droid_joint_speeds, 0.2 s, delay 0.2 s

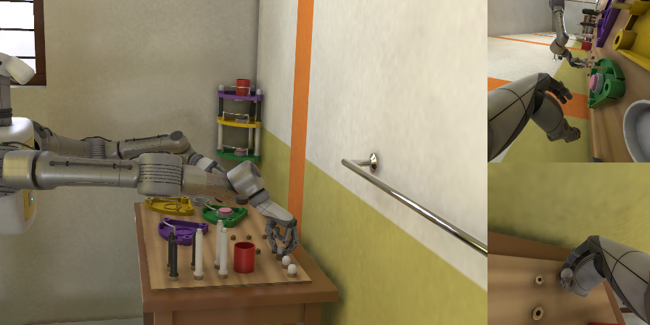R joints 86 38 -92 77 58 -72 98, 822 -162 41, 0 0 -100, 86 -50 0, 14, tips 16 35 133, 26 65 135, 7 65 134, -11 45 62. L joints 38 64 -26 88 128 -41 -103, 753 334 90, 75 -31 -58, 5 90 -43, 64, tips 12 -11 134, 26 -91 136, 7 -90 136, -11 -43 72. Torso joints 555. Base. Camera 364 -1765 663, 20 95 -22, 98 -20 3

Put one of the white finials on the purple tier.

[0.08, 0.06, 0.06, 0.09, 0.06, -0.10, -0.02, 1.00, 0.000, 0.000, 0.000, 0.000, 0.000, 0.000, 0.000, 0.000, 0.000, 0.000, 0.008, -0.004, 0.00, 0.00, 0.00, 0.00, 0.00, 0.00, 0.01, 0.39, 0.000, 0.000, 0.000, 0.000, 0.000, 0.000, 0.000, 0.000, 0.000, 0.000, 0.000, 0.000, -0.002, 0.000, 0.000, 0.00]
